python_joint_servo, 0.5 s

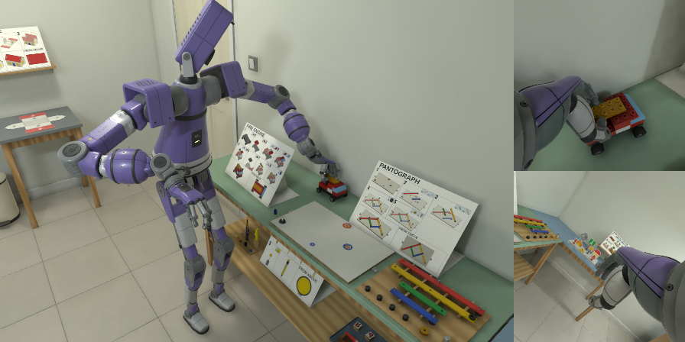R joints 13 74 -15 130 -163 52 -122, 457 -317 290, 40 -9 -91, 92 4 40, 42, tips 15 18 124, 24 75 125, 6 76 125, -10 40 66. L joints 34 72 -61 89 18 -51 135, 399 517 63, 32 -9 -94, -23 -97 1, 16, tips 20 -25 106, 20 -67 108, 7 -44 64, -10 -43 57. Torso joints 519. Base. Camera 1217 -854 981, -61 63 -48, 72 69 -1
right.servo_j([0.229, 1.295, -0.257, 2.269, -2.843, 0.912, -2.131])
right.gripper.move(0.042)
right.move_thumb(0.015, 0.018, 0.124)
right.move_index(0.024, 0.075, 0.125)
right.move_middle(0.006, 0.076, 0.125)
right.move_ring(-0.010, 0.040, 0.066)
left.servo_j([0.591, 1.261, -1.068, 1.559, 0.312, -0.897, 2.358])
left.gripper.move(0.016)
left.move_thumb(0.020, -0.025, 0.106)
left.move_index(0.020, -0.067, 0.108)
left.move_middle(0.007, -0.044, 0.064)
left.move_ring(-0.010, -0.043, 0.057)
torso.move(0.519)
base.move(0.000, 0.000, 0.000)

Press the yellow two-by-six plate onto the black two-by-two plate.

right.servo_j([0.245, 1.287, -0.264, 2.270, -2.839, 0.922, -2.141])
left.servo_j([0.606, 1.239, -1.114, 1.527, 0.289, -0.876, 2.390])
left.gripper.move(0.000)
left.move_thumb(0.020, -0.049, 0.095)
left.move_index(0.022, -0.042, 0.094)
left.move_middle(0.007, -0.044, 0.063)
left.move_ring(-0.010, -0.043, 0.056)
torso.move(0.518)
